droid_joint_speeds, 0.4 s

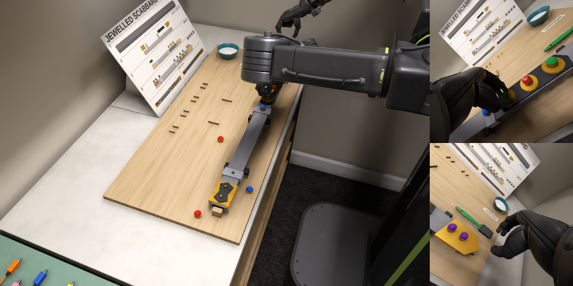R joints 86 92 -109 122 49 -42 48, 431 -386 125, 0 0 -100, 100 1 0, 28, tips 12 19 104, 20 59 105, 6 60 105, -9 34 55, -18 33 50. L joints 84 -2 -117 103 39 -81 121, 419 -103 70, 4 -4 -100, -100 -1 -3, 11, tips 14 -27 104, 20 -51 105, 5 -50 105, -9 -36 47, -18 -35 43. Torso joints 734. Base. Camera 237 763 744, 28 -64 -71, -93 -37 -3

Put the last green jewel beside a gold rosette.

[0.00, 0.00, 0.00, 0.00, 0.00, 0.00, 0.00, 0.65, 0.000, 0.000, 0.000, 0.000, 0.000, 0.000, 0.000, 0.000, 0.000, 0.000, 0.000, 0.000, 0.000, 0.000, 0.000, 0.00, 0.00, 0.00, 0.00, 0.00, 0.00, 0.00, 0.79, 0.000, 0.025, 0.005, 0.002, -0.019, 0.004, 0.000, -0.016, 0.004, 0.000, 0.000, 0.000, 0.000, 0.000, 0.000, 0.000, 0.000, 0.000, 0.000]
